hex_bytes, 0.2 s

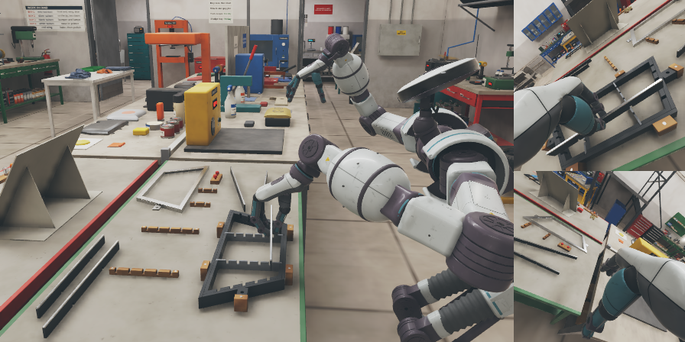R 214 294 1912, 0 100 0, -99 0 17, 119, tips 21 -14 152, 30 130 154, 6 130 155. L 43 523 1104, -1 100 0, 100 1 -8, 0, tips 21 -49 154, 33 -70 154, 9 -69 155. Base. Camera 1489, 0 31 95, 100 0 0

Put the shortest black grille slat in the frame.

8008008008008008000008008008008008008008008008007ED8128708217E6855FFF800800800800800800800800800800800800
